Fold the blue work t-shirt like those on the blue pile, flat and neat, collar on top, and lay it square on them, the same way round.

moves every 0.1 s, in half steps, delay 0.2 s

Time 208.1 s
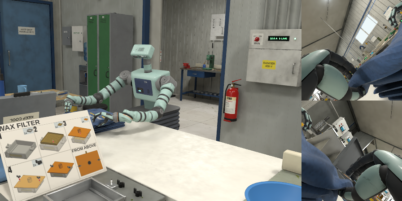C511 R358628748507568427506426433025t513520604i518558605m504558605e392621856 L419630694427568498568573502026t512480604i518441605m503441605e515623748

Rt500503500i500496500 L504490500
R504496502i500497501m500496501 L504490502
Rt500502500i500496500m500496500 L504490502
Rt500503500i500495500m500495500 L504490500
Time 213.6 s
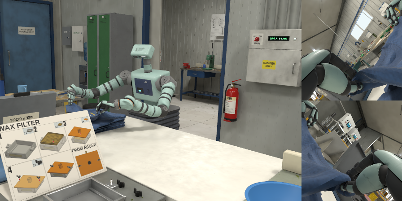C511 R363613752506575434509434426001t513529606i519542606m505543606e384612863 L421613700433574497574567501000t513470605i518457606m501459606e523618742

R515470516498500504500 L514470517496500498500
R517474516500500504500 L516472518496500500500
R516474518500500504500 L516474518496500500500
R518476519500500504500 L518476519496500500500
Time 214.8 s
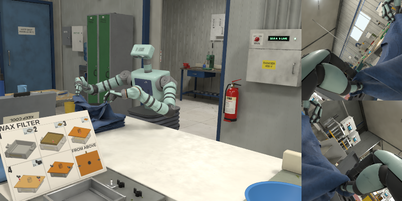C511 R373599763498574433515434426001t513529606i519542606m505543606e379607877 L431599712434574489575566496000t513470605i518457606m501459606e535617740

R508492510 L508492510
R504496506499500502500
hold
R504496502500500500500
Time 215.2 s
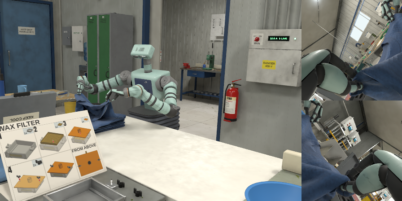C511 R375597766497574433516434426001t513529606i519542606m505543606e378606880 L434597715434574488575566495000t513470605i518457606m501459606e538617740

hold
hold
hold
hold
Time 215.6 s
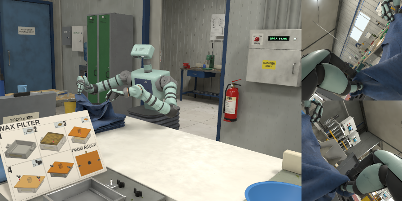C511 R375597766497574433516434426001t513529606i519542606m505543606e378606880 L434597714434574488575566495000t513470605i518457606m501459606e538617740

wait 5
B496500500
B485500500
B471500500
B459500500
R510488511 B450500500
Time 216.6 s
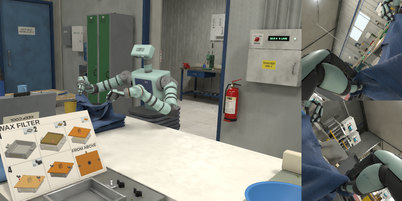C511 R377598768497575433516434426001t513529606i519542606m505543606e380606882 L435598717434574489575566495000t513470605i518457606m501459606e540617742

B443500500
B440500500
B440500500
B444500500
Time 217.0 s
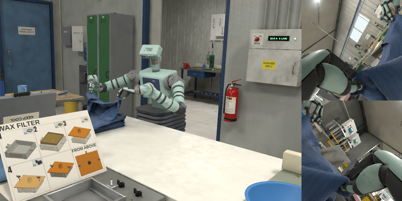C511 R393597787497574433516434427001t513529606i519542606m505543606e394606898 L452597735434574488575566495000t513470605i518457606m501459606e555617757

B450500500
B459500500
B471500500
L497500497500500500500 B485500500
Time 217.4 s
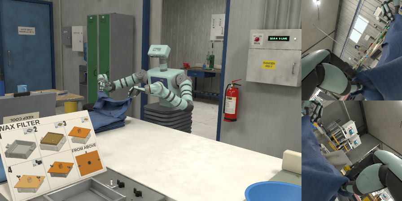C511 R409597804497574433516434427001t513529606i519542606m505543606e411606916 L468597753434574488575566495000t513470605i518457606m501459606e571617776

hold
hold
L500498500
hold
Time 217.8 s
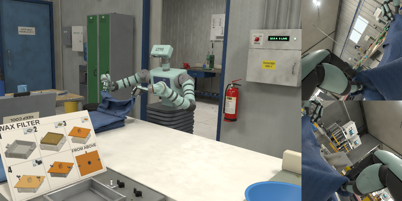C511 R413597808497574433516434426001t513529606i519542606m505543606e416606922 L471597757434574488575566495000t513470605i518457606m501459606e576617782

hold
hold
hold
hold
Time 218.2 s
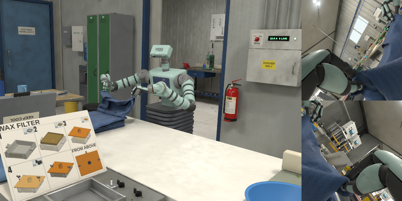C511 R413597808497574433516434427001t513529606i519542606m505543606e416606922 L472597757434574488575566495000t513470605i518457606m501459606e576617782

hold
hold
hold
hold
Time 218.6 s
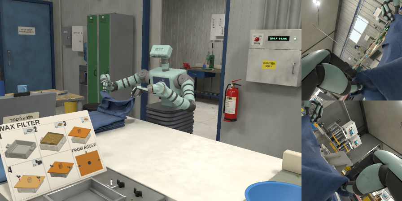C511 R413597808497574433516434426001t513529606i519542606m505543606e416606922 L471597757434574488575566495000t513470605i518457606m501459606e576617782

hold
hold
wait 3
R504498506497500501500 L505498504497500501500
R505500509497500503500 L507500508497500503500
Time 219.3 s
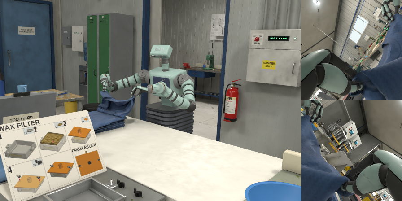C511 R413597808497574433516434426001t513529606i519542606m505543606e416606922 L471597757434574488575566495000t513470605i518457606m501459606e576617782

R508502512495502506500 L511502509495500506500
R510504516492502507500 L512504512492498507500
R513508519490500507500 L515508516490498508500
R515510520488500508500 L518510517489500510500
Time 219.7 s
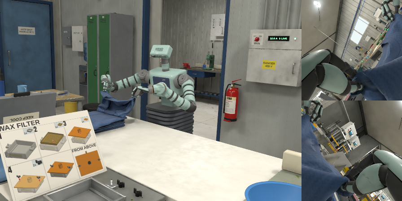C511 R413598809495572431517433428001t513529606i519542606m505543606e417608924 L472598758432572486573568493000t513470605i518457606m501459606e578619783

R516512523486502511500 L520512518488500512500
R517514525485502513500 L521514521488498512500
R517514525485502513500 L521514521485498513500
R517516525486502511500 L520516523485498513500
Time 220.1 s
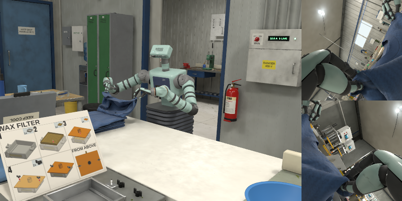C511 R416600813489565425521428434001t513529606i519542606m505543606e419614929 L476600761427565480568572488000t513470605i518457606m501459606e582625787

R518518524484502510500 L520518523487498514500
R518520524483502512500 L520518523487498514500
R518520524485502513500 L519520522485498513500
R520520523486502511500 L519522522485500513500e517530541
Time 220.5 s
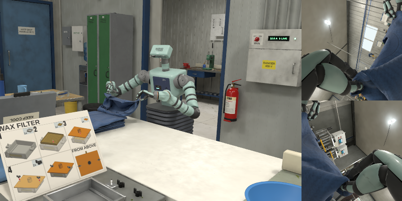C511 R419604818483555418527423442001t513529606i519542606m505543606e424622936 L480604765421555472561577481000t513470605i518457606m502459606e587633795

R520520523484502510500 L520522523487500514500
R520522523483500512500 L520522523487500514500
R521526521485500513500 L519524522485498513500
R521526521486502511500 L519526522485498513500
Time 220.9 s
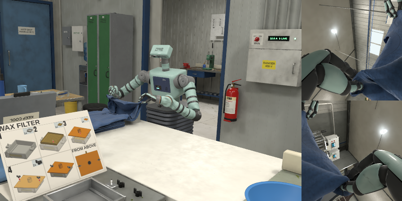C511 R423609823477543413533419451000t513529606i519542606m505543606e429627943 L484609769416543466553581473000t513470605i518457606m502459606e592640805

R521528521484502510500 L519528522487500514500
R519528520483500512500 L519528522487500514500
R518528519485500513500 L517528521485498513500
R518528519485500513500 L515530520485498513500
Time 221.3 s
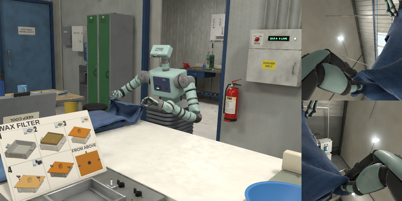C511 R427616828472529408541417461000t513530606i519542606m505543606e430624951 L488616774412529461543583464000t513470605i518457606m502459606e593649821

R518530519486500511500 L516532518485498513500
R517532516486500511500 L517532516485500513500
R517532516486500511500 L517532516486500511500e488510541
R514530513488500512500 L513530515489500510500e499506526
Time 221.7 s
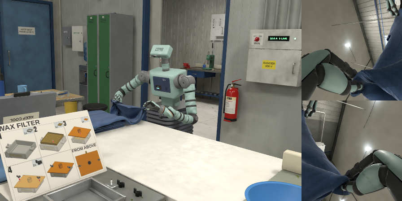C511 R431622832469516406548418471000t513530606i519542606m505543606e432625953 L492623778411515458535582456000t513470605i518457606m502459606e587654836

R510524511491500509500 L510526511490500508500e496504518
R509520509492500507500 L509522509490500507500
R507516508493500506500 L507514508493500506500
R506510505496500505500 L506510505496500505500
